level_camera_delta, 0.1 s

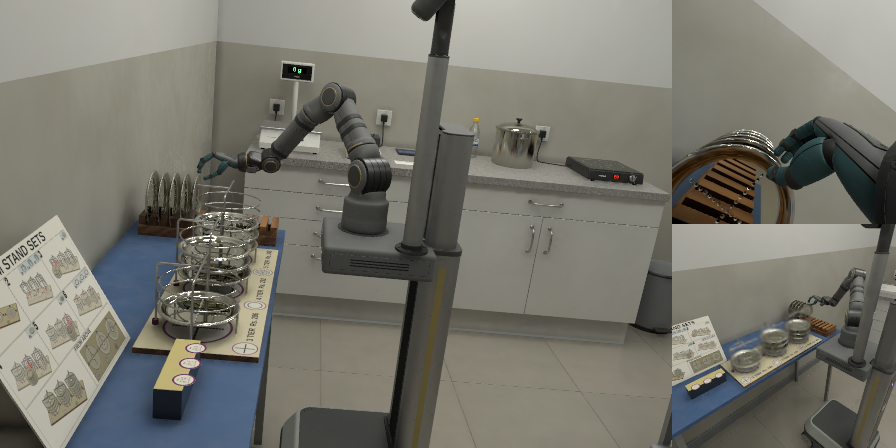R -370 499 2080, -69 70 -20, -72 -67 16, 15, tips 12 25 105, 18 53 106, 3 53 106. Base. Camera 1511, 3 29 96, 99 -10 0

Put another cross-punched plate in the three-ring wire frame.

R488513496500500500495t500503500i500496500m500496500
